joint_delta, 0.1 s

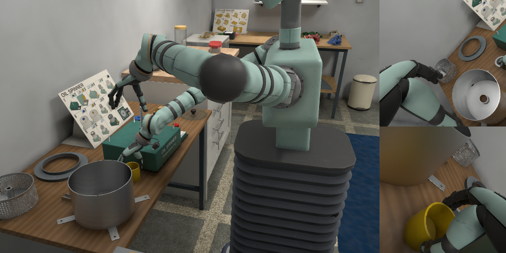R joints 70 1 -75 40 56 -45 51, 575 98 792, 0 0 -100, 88 47 0, 58, tips 13 5 104, 20 75 105, 5 76 105. L joints 101 96 -82 123 103 -73 71, 460 291 1144, 0 0 -100, -100 8 0, 81, tips 13 10 103, 18 -89 104, 3 -90 105. Torso joints 284. Base. Camera 56 1090 1501, 24 -87 -43, -96 -26 -1

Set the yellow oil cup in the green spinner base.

R504509495517505491512485t500510500i500496500m500494499 L498499499500497502501500 T501
